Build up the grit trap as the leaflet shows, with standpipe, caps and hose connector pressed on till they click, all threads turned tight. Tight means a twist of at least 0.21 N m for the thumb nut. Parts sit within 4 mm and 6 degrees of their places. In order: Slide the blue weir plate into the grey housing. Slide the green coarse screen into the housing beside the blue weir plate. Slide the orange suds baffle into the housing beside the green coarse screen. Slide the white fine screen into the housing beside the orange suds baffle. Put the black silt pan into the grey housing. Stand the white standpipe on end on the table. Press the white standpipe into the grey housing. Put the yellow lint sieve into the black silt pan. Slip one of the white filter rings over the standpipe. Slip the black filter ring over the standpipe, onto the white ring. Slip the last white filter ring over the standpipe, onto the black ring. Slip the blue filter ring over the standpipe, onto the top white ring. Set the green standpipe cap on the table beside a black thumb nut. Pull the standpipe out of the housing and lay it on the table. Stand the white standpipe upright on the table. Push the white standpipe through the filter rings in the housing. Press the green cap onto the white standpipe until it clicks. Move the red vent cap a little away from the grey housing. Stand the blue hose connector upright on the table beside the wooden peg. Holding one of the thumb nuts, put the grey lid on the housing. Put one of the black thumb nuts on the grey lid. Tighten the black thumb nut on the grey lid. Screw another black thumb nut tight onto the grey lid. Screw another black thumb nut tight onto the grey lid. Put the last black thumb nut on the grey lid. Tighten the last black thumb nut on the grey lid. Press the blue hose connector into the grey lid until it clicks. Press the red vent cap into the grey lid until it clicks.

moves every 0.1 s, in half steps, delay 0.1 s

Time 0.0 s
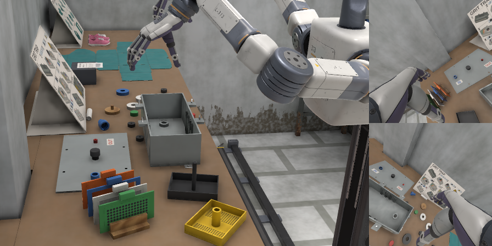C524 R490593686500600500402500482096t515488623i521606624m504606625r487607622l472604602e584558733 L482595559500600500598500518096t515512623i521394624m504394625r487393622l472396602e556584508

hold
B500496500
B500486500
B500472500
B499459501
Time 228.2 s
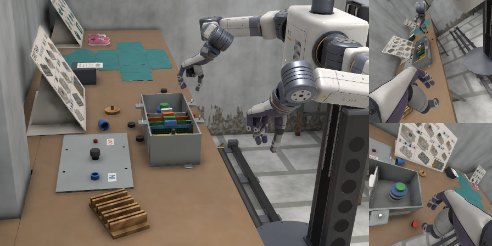C524 R508659691500600500412499547043t515518624i523575625m506575625r490540566l478539559e528617761 L554635527499600500544500410035t515478625i524429625m506428626r490460566l479461559e639600522

R508570506500514500500e493494492
R504564502e491488492
R500552500e495500491
R500540500e500512497
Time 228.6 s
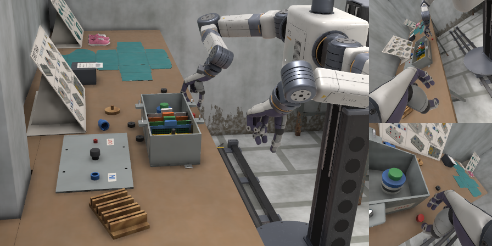C524 R510675693500600500418500558043t515518624i523575625m506575625r490540566l478539559e527615759 L554635527500600500543500410035t515478625i524429625m506428626r490460566l479461559e639600522

R500524500e501510502
hold
hold
hold
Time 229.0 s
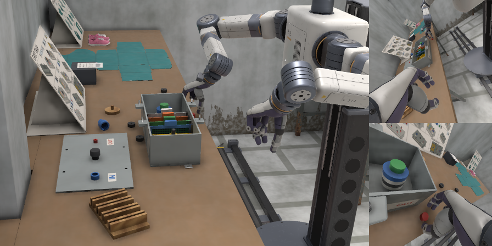C524 R510680693500600500418500558043t515518624i523575625m506575625r490540566l478539559e527617759 L554635527500600500544500410035t515478625i524429625m506428626r490460566l479461559e639600522

hold
R500512500t500504500i500496500m500495500
R500524500
R502528499t500504500i500496500m500495500
R500524500t499504500i500496500m500495500
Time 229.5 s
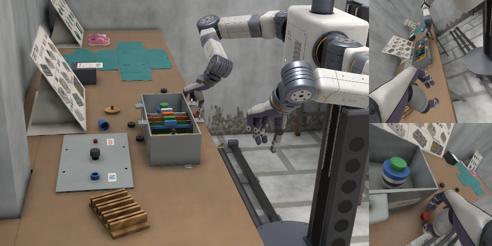C524 R510682693500600500418500558037t516520624i523572625m506572625r490540566l478539559e527618759 L554635527499600500544500410035t515478625i524429625m506428626r490460566l479461559e639600522

R500514500i500496500m500495500
Rt500503500i500496500m500495500
R500500500t500504500i500496500m500495500
Rt500504500i500496500m500495500
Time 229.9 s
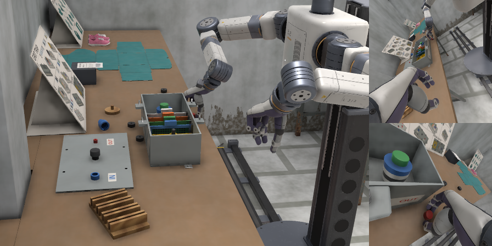C524 R510686692500600500418500558027t515524624i523567625m506565625r490540566l478539559e527620758 L554635527499600500544500410035t515478625i524429625m506428626r490460566l479461559e639600522

Rt500504500i500496500m500495500
Rt500504500i500496500m500495500
Rt500499500i500496500m501500500
Ri500496500
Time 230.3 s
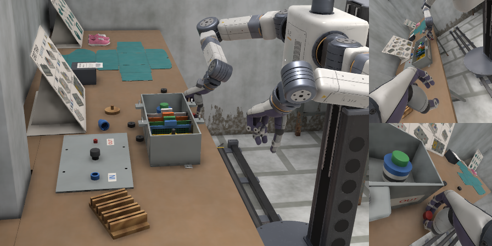C524 R510686692500600500418500558020t515527624i523563625m506561626r490540566l478539559e527620758 L554635527499600500544500410035t515478625i524429625m506428626r490460566l479461559e639600522

Rt500503499i500501500m500498499
Rt501510498i500499499m499495498r500500499
Rt501515497i499497499m499493498r500500497l501500497
Rt501510498m500495498
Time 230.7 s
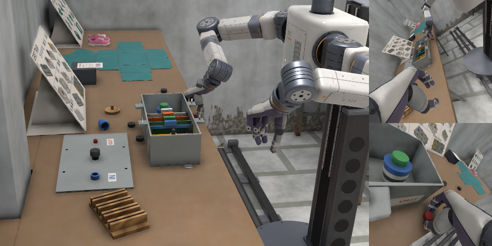C524 R510686692500600500418500558019t515527624i524562625m506561625r490540566l478539559e527620758 L554635527500600500544500410035t515478625i524429625m506428626r490460566l479461559e639600522

Rt500510498i499495499m500494498r500500497
Ri499494498m500493497r500500497l501501498
R500498500t500511497l501501498
R497486505r500500497l500500498
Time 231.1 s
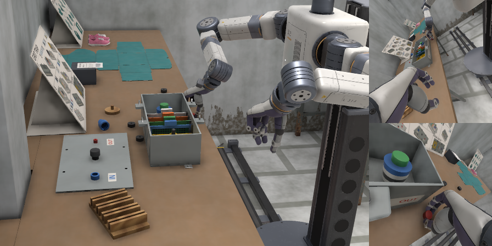C524 R510686692500600500418500558017t515529624i523561625m506560625r490540561l479540555e527620758 L554635527499600500544500410035t515478625i524429625m506428626r490460566l479461559e639600522

R487476516t501512497r500500497l500500498
R471480540t501513497l500500498
R459490562i499494498r500501498l500501498e534468558
R454496569t501513496l500501498e538470557
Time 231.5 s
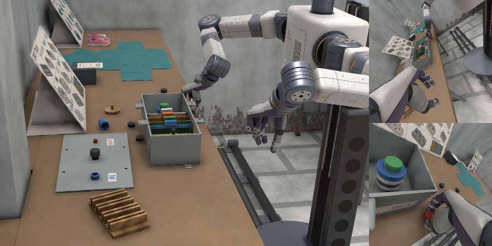C524 R506682698500600500418500558017t515529624i523562625m506560625r490540558l479540553e531615766 L554635527499600500544500410035t515478625i524429625m506428626r490460566l479461559e639600522

R457498563r500501499e537478550
R470506545t501514496r499501499l500501499
R484512524m500493497
R494510511i499493498r500501499
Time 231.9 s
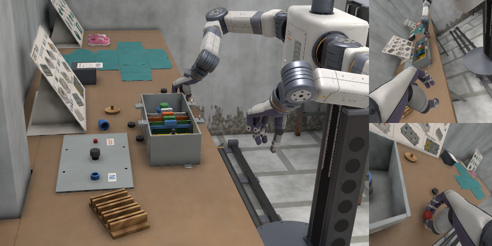C524 R499682709500600500418500558017t515529624i523562625m506560625r490541557l478541551e537612773 L555635528499600500544500410035t515478625i524429625m506428626r490460566l479461559e639600522

Rr500502499
Rm499493497
hold
hold
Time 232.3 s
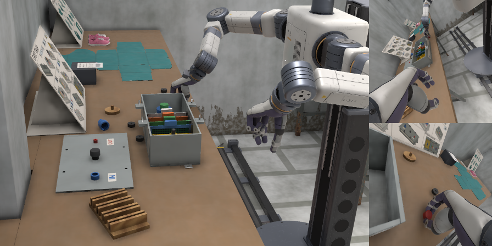C524 R498683711500600500418500558017t515529624i523562625m507560625r490543556l478542551e538612774 L554635527499600500544500410035t515478625i524429625m506428626r490460566l479461559e639600522

R500506500501500502500
R501512502
R501512502
R500508500t500515496
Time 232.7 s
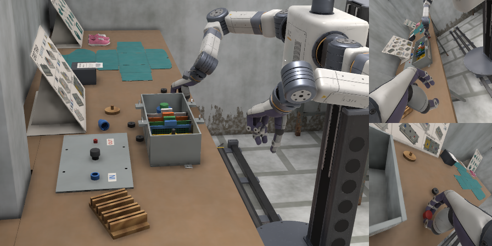C524 R498685711499600501418499558016t515529624i523562625m506560625r490543556l478542551e537613774 L554635527499600500544500410035t515478625i524429625m506428626r490460566l479461559e639600522

hold
hold
hold
R500500500t501507498i499496499m500496499
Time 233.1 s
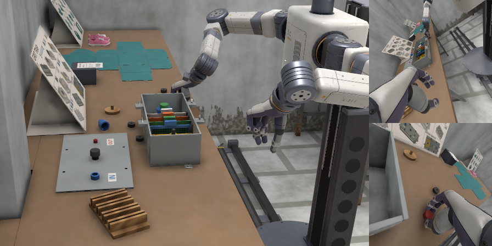C524 R498686711499600501418499558016t514529624i523562625m506560625r490543556l478542551e537613774 L554635527499600500544500410035t515478625i524429625m506428626r490460566l479461559e639600522

Rt501500500i500499500m500499500
Rt500498500i500502500m500502500
Rt500496500i500504500m500504500
Rt500491500i500511500m500513500r500499502l500499501
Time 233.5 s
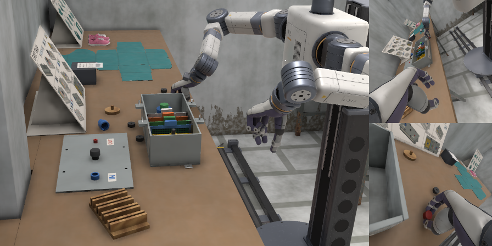C524 R498686711499600501418499558019t515527624i523562625m506561626r490543556l478542551e537613774 L554635527499600500544500410035t515478625i524429625m506428626r490460566l479461559e639600522

Rm500512500r500500504l500500503
Rt500496500i500506500m500508500r500499503l500499503
Rr500498506l501498506
Rt500501500r500498505
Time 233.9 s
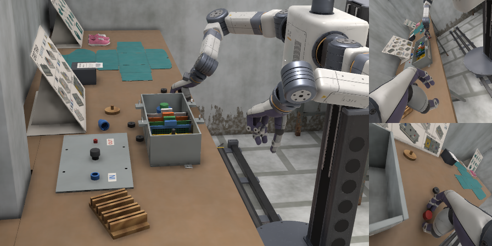C524 R498686711499600501418499558038t515520624i523573625m506573626r490542559l478541554e537613774 L554635527500600500544500410035t515478625i524429625m506428626r490460566l479461559e639600522

Rr500499505l500500503
Rr500500502l500500502
Rr500500502
hold
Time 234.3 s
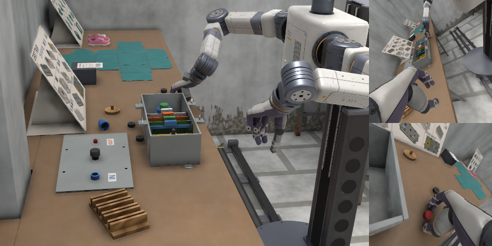C524 R498686711499600501418499558038t515520624i523573625m506573626r490540566l478539559e537613774 L554635527499600500544500410035t515478625i524429625m506428626r490460566l479461559e639600522

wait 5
R500484500
R500468500
R500464500
R500470500
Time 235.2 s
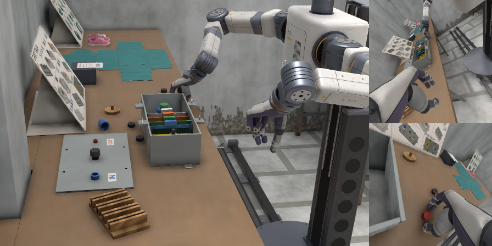C524 R498682711499600501418499558038t515520624i523573625m506573626r490540566l478539559e538612774 L554635527500600500544500410035t515478625i524429625m506428626r490460566l479461559e639600522

R500482500
hold
R500500500
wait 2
Rt500497501i500505501m500496498
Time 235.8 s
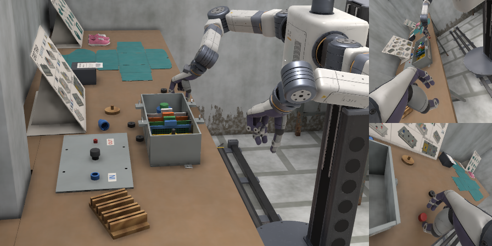C524 R498678711499600501418499558038t515520624i523573625m506573626r490540566l478539559e538611775 L554635527499600500544500410035t515478625i524429625m506428626r490460566l479461559e639600522

Rt500487502i498516502m499483487
Rt500476500i495526500m499475471
Rt500473498i494526497m500476456
Rt501480497i494517496m501487467
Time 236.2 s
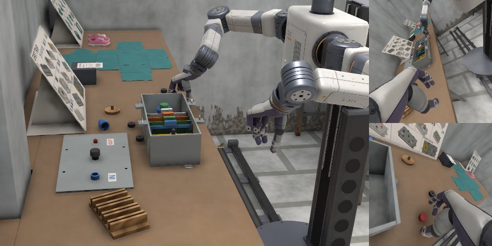C524 R498678711499600501418499558054t515503626i520594627m505551604r490540566l478539559e538611775 L554635527499600500544500410035t515478625i524429625m506428626r490460566l479461559e639600522

Rt500489498m501499482
Rm501500492
hold
hold
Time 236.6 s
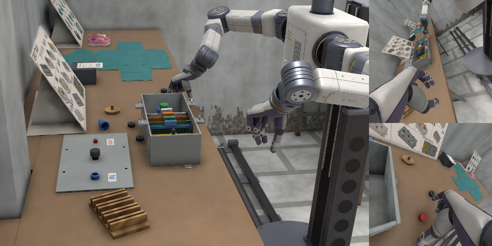C524 R498678711499600501418499558072t515488623i516606623m506544575r490540566l478539559e538611775 L554635527499600500544500410035t515478625i524429625m506428626r490460566l479461559e639600522

hold
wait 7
R495482497498498501500t500513502i499485502
R487460490498494501500t500517502i499481502e497478500
R466446476498484501500t500515501i500484501
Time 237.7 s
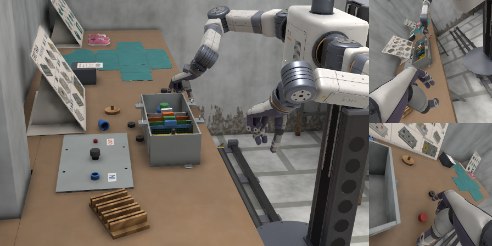C524 R497676710499600500418499557061t515494624i515597625m506543574r490540566l478539559e538609775 L554635527500600500544500410035t515478625i524429625m506428626r490460566l479461559e639600522

R448440461498474501500t500510500i500488500
R438436453496470501500t500510499i500495500
R434434451496470501500t500505500i500495500
R431436451496468501500t500504500e479470479
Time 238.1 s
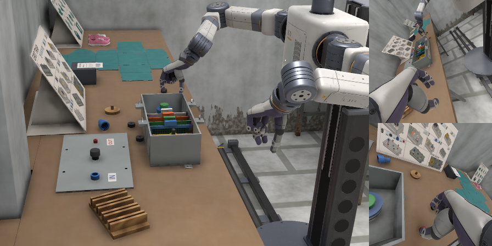C524 R488664703498600498410499543040t515508625i515583625m506543574r490540566l478539559e535605773 L554635527500600500544500410035t515478625i524429625m506428626r490460566l479461559e639600522

R431440451496468501500i500496500
R429450448496466501500t501507499i501491499m500500498r500500498l501500499
R427464446496466501500t500501500i500497500m499500500r499500500l501500500
R427480446494466502500i500503500m500500501r500500501
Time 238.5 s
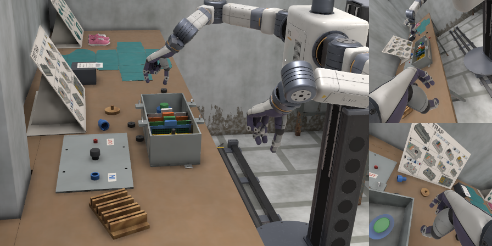C524 R471651691499600495401500517030t515515624i515576625m506543573r490540565l479539559e529599765 L555635527500600500544500410035t515478625i524429625m506428626r490460566l479461559e639600522

R426496445494464502500r500500501l500500501e475498461
R426516448496464501500
R425530446496466501500 L500500500
R427548446494466500500
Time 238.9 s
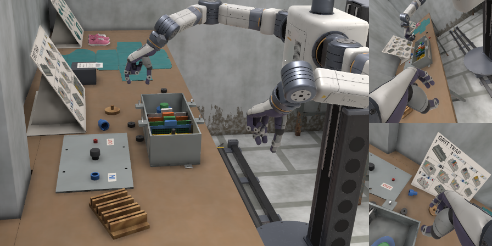C524 R457650680500600492400500494034t515513625i515580625m506543574r490540566l479539560e524599758 L555635527500600500544500410035t515478625i524429625m506428626r490460566l479461559e639600522

R430558449494466500500
R431564451494468500500
R434564451496470501500
R437564454497472500500
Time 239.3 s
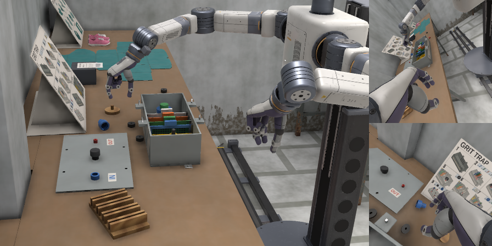C524 R440662668505599489406500466034t515513625i515580625m506543575r490540566l479539560e517609739 L554635527500600500544500410035t515478625i524429625m506428626r490460566l479461559e639600522

R443560459497474500500
R462552472497482500500
R483540486500492500500
R495524497500496500500
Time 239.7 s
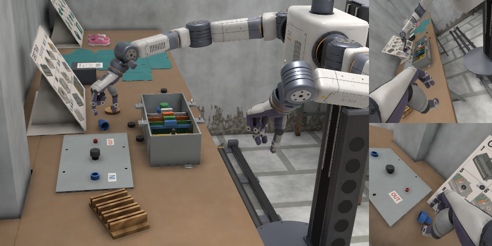C524 R429673660507599488413500451034t515513625i515580625m506543575r490540566l479539560e515617723 L554635527500600500544500410035t515478625i524429625m506428626r490460566l479461559e639600522

hold
hold
hold
hold
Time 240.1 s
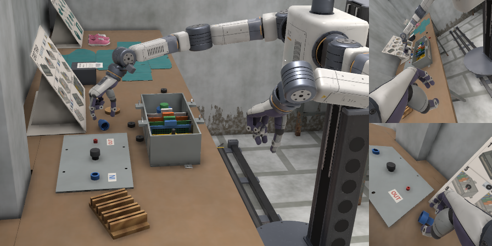C524 R429675660507599488413500450034t515513625i515580625m506543575r490540566l479539560e515617723 L554635527499600500543500410035t515478625i524429625m506428626r490460566l479461559e639600522

R500516500500502500500t500506500i500495500
R502532499
R502540499t500506500i500495500e502512490
R500534497t500505500i500495500
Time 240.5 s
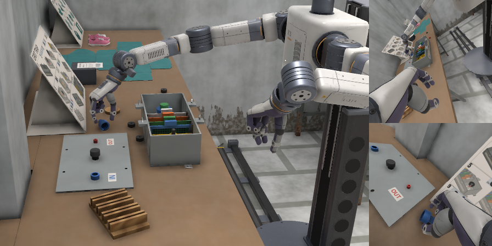C524 R429681660507599488413500451027t515518625i515576625m506543575r490540566l479539560e515620722 L554635527499600500544500410035t515478625i524429625m506428626r490460566l479461559e639600522

R500520497t500504500
Rt500504500i500496500
Rt500505500i500496500
Rt500505500i500496500
Rt500502500i500499500
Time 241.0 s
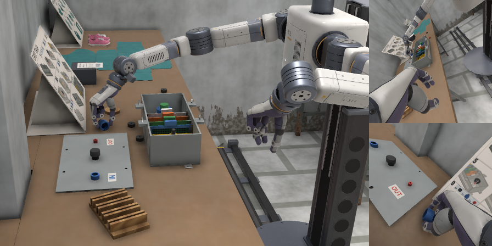C524 R429683659507599488413500451019t515523625i515571626m507543574r490540566l479539560e515621720 L555635527500600500544500410035t515478625i524429625m506428626r490460566l479461559e639600522

Rt501505499i501495499m500500499r500500499l500500499
Rt501510498i501490498m500500497r500500497l500500497
Rt501512497i501488497l501500497
Rm500500497r500500497
Rt500512497i501488497m500500497r500500497l501501498
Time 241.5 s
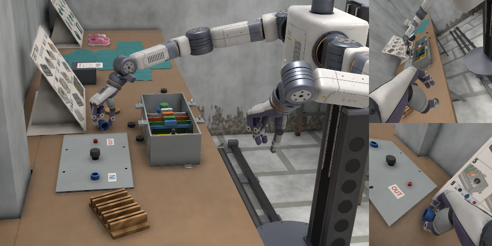C524 R429683659507599488413500451018t515524625i515570625m507544572r490540563l479539557e515620720 L554635527500600500544500410035t515478625i524429625m506428626r490460566l479461559e639600522

R500498500m500500497l500500498
R501482502501500502500t501513497m500500497r500500497l500500498
R504460507504498505500m500500497r500500497l500500498
R512446529513494510500
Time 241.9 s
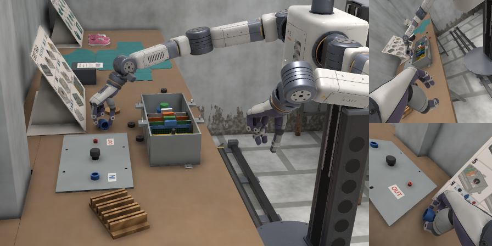C524 R430681660506599489413500451018t515524624i515570625m507544568r490540560l479540555e515618723 L554635527500600500544500410035t515478625i524429625m506428626r490460566l479461559e639600522

R523444551526488515500m500500497r500501497l500501498
R533452569534482521500
R539466580538480525500
R543480584540480529500m500501498r500501499l500501499
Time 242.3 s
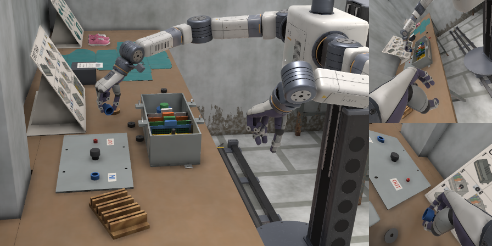C524 R435670672493599509419499442018t515524624i515570625m507544565r490541557l478541552e517609741 L554635527499600500544500410035t515478625i524429625m506428626r490460566l479461559e639600522

R542490585540480531500e532470583
R542506585539478533500e537482579 Le500500500
R543520587537478534500t500513497r499501499
R542536585534480534500
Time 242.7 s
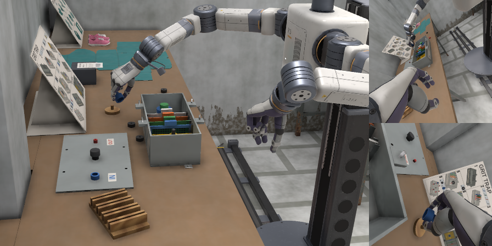C524 R442668689470590531427499431018t515524624i515570625m507545563r490542557l478542551e523605755 L554635527499600500544500410035t515478625i524429625m506428626r490460566l479461559e639599522

R539542582533480535500
R538546578529482533500
R534544571525482532500
R523536549517488523500
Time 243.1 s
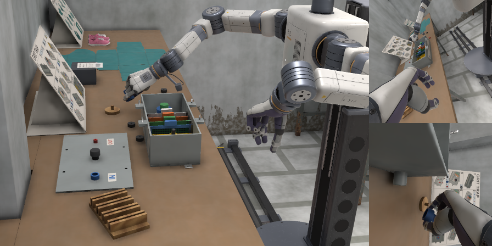C524 R449676708444570544438499422018t514524624i515570625m507545563r490542556l478542551e534611770 L554635527499600500544500410035t515478625i524429625m506428626r490460566l479461559e639600522

R512530526512494514500
R504518510
hold
hold
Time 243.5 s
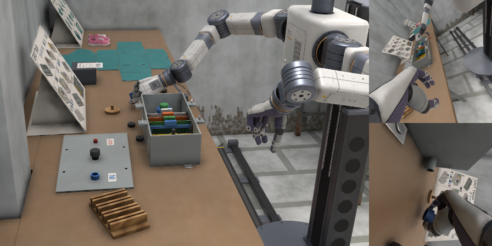C524 R453682715433559546443500418018t514524624i515570625m507545563r490542556l478542551e539615775 L554635527499600500544500410035t515478625i524429625m506428626r490460566l479461559e639600522

hold
hold
hold
R497506500
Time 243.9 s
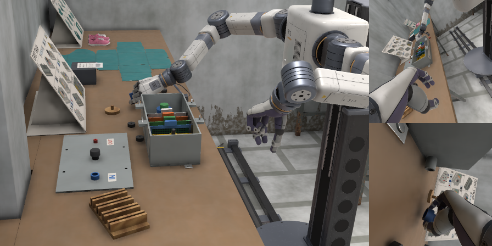C524 R453682715433559546443500418018t514524624i515570625m507545563r490542556l478542551e539615775 L554635527500600500544500410035t515478625i524429625m506428626r490460566l479461559e639600522

R496512501
R498514501
R500510500
R502506499e497500497
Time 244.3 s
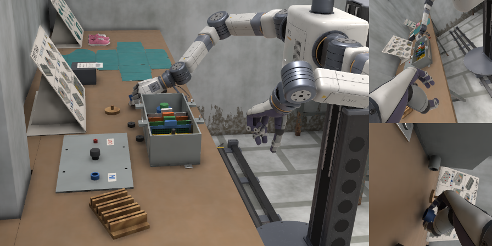C524 R452684715434559546443500418018t514524624i515570625m507545563r490542556l478542551e539617774 L554635527500600500544500410035t515478625i524429625m506428626r490460566l479461559e639600522

R503504497e495494497
R503504497e499500498
R503504497e500504500
R503504497e500502500
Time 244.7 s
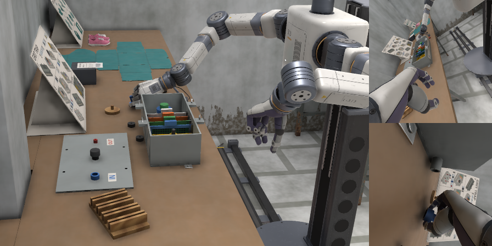C524 R453685715433559546443500418018t514524624i515570625m507545563r490542556l478542551e538617774 L554635527499600500544500410035t515478625i524429625m506428626r490460566l479461559e639600522

R503504497e500502500
R503506497e500500500
R503506497
R502504499t503512497r500501500
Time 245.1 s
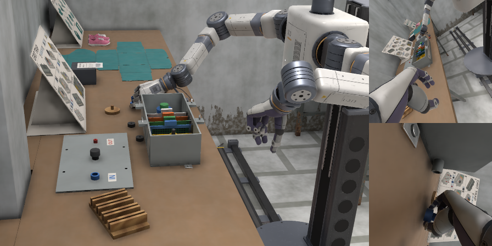C524 R453686714433559546443500418018t513524624i514570625m507545563r490542556l478542551e538617773 L554635527499600500544500410035t515478625i524429625m506428626r490460566l479461559e639600522

hold
hold
Rt502509498i502491498
Rt500503500i500497500
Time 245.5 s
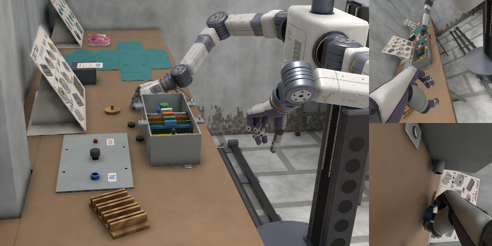C524 R453686714433559546443500418018t514524624i515570625m507545563r490543556l478542551e538617773 L554635527499600500544500410035t515478625i524429625m506428626r490460566l479461559e639600522

Rt500499500i500501500
Rt500497500i500503500
Rt500495500i500505500
Rt500489500i500510500m500499505r500498503l500499501
